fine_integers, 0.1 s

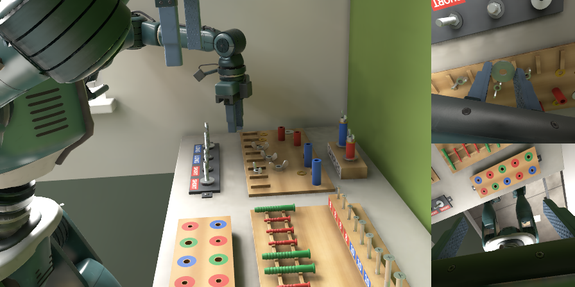R 349 -50 1229, 0 0 -100, 0 -100 0, 110. L 337 437 949, 1 1 -100, 28 96 1, 32. Base. Camera 512 -681 1333, -19 92 -36, 98 18 -7
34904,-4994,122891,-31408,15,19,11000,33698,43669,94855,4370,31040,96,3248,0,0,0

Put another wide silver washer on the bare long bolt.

34898,-4994,122896,-31408,14,2,11000,29730,43054,95955,3156,31264,30,39,2,0,0
